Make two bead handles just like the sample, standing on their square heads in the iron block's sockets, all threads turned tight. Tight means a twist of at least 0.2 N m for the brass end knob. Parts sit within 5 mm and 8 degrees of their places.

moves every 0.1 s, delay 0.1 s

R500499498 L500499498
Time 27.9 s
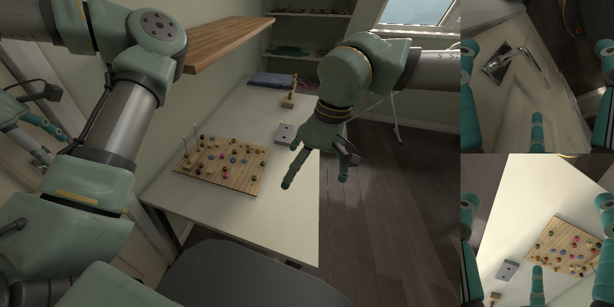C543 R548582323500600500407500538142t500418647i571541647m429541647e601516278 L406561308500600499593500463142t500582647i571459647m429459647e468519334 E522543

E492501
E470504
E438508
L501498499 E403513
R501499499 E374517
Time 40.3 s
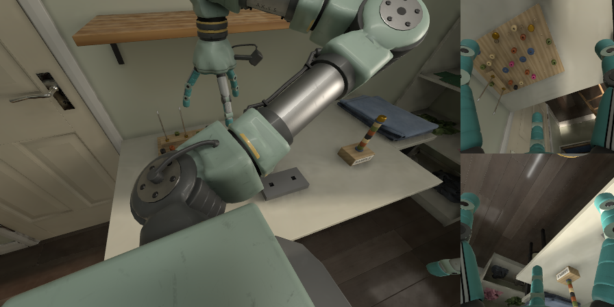C546 R601581261500600500462500593142t500418647i571541647m429541647e607515191 L491560351499600500538500408142t500582647i571459647m429459647e553518326 E567546

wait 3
L499499498
L497499498499500501500
L494500497499499503500
L490501497498498505500
L487501496497498507500
L484502495495497509500e502523512
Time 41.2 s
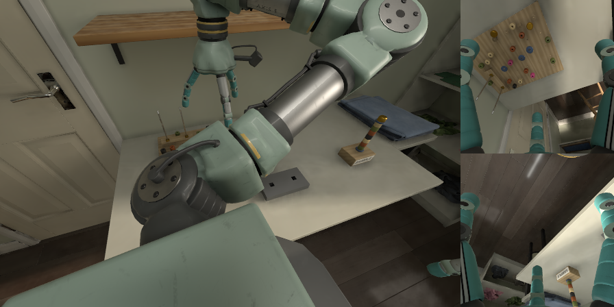C546 R601581261500600500462500593142t500418647i571541647m429541647e607515191 L490560351497600499539500408142t500582647i571459647m429459647e553519326 E567546

L481501493494497511500e501528515
L478501492493496513500e501534518
L475500491493495515500e499537519
L472498489492494517500e498540520
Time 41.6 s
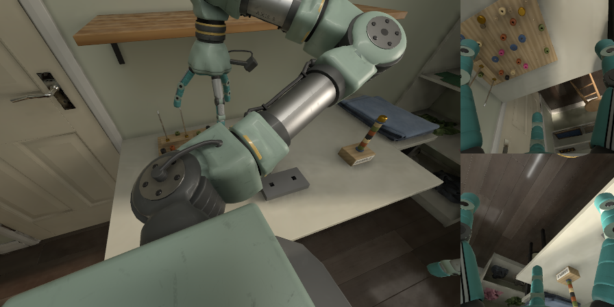C546 R601581261500600500462500593142t500418647i571541647m429541647e606515191 L485561349487599493542499409142t500582647i571459647m429459647e553525331 E567546

L470496487491493519500e495544522
L469493485490493521500e493547522
L469489483489492523500e489552524
L469485481488491524500e485555525
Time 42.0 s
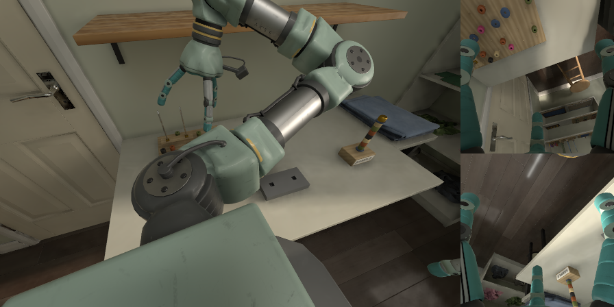C546 R601581261500600500462500593142t500418647i571541647m429541647e606515191 L474560345467593481549500413142t500582647i571459647m429459647e551541339 E567546

L471481480487490526500e482559524
L473477478487489527500e477560524
L477472477487488529500e473560522
L482467476486487530500e467561522
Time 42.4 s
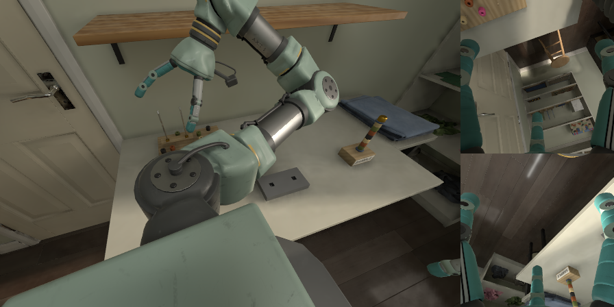C546 R601581261500600500462500593142t500418647i571541647m429541647e607515191 L466555340449580468556502417142t500582647i571459647m429459647e546553345 E567546

L488463475486486532500e462560520
L495461475486485533500e456560519
L503458475486484534500e451557517
L511457476487482535500e445553516
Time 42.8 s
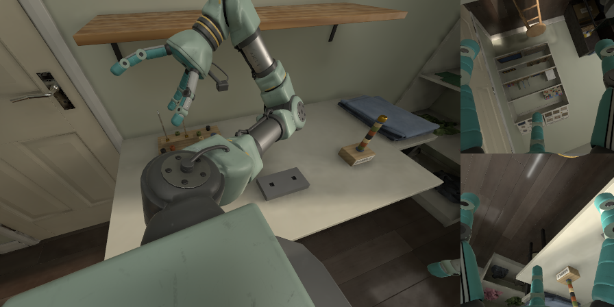C546 R601581261500600500462500593142t500418647i571541647m429541647e607515191 L461544333433555450565511425142t500582647i571459647m429459647e535571352 E567546

L521458477488481536500e440549514
L530461478489480536500e436544512
L540465479490480537500e433538510
L549471481492479537500e431531509
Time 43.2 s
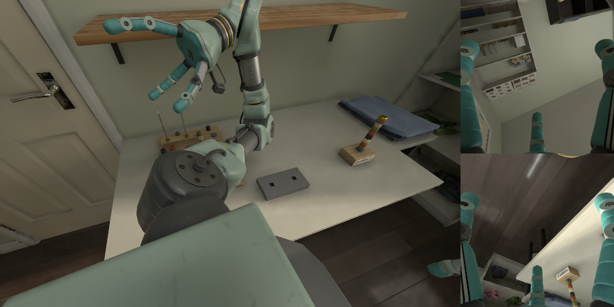C546 R601581261500600500462500593142t500418647i571541647m429541647e607515191 L466531325430522432571527435142t500582647i571459647m429459647e518586357 E567546

L556478483493479538500e429524507
L563488486495479538500e428517506
L569498486499478538500e427505507
L569509484508477534500e432484512
